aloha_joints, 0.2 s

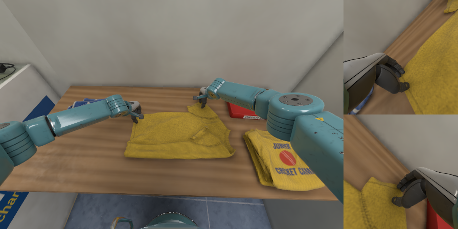R joints 78 13 -103 39 62 -35 48, 687 -171 21, 1 0 -100, 100 0 1, 28, tips 15 25 124, 21 68 126, 4 69 125. L joints 64 34 -82 82 34 -53 59, 584 178 19, -1 0 -100, -100 7 1, 28, tips 15 -25 124, 21 -68 125, 4 -68 126. Torso joints 328. Base. Head 0 50. Camera 138 0 579, 64 0 -77, 0 -100 0
[1.126, 0.599, -1.431, 1.438, 0.586, -0.927, 1.032, 0.29, 0.015, -0.025, 0.124, 0.021, -0.068, 0.125, 0.004, -0.068, 0.126, 1.366, 0.225, -1.798, 0.683, 1.086, -0.613, 0.830, 0.30, 0.015, 0.025, 0.124, 0.021, 0.068, 0.126, 0.004, 0.069, 0.125, 0.328, 0.000, 0.000, 0.000, 0.000, 0.873]

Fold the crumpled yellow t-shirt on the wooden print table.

[1.116, 0.593, -1.432, 1.422, 0.577, -0.915, 1.033, 0.29, 0.015, -0.025, 0.124, 0.021, -0.068, 0.126, 0.004, -0.068, 0.125, 1.349, 0.209, -1.791, 0.643, 1.095, -0.596, 0.806, 0.30, 0.015, 0.025, 0.124, 0.021, 0.068, 0.126, 0.004, 0.069, 0.125, 0.328, 0.000, 0.000, 0.000, 0.000, 0.873]
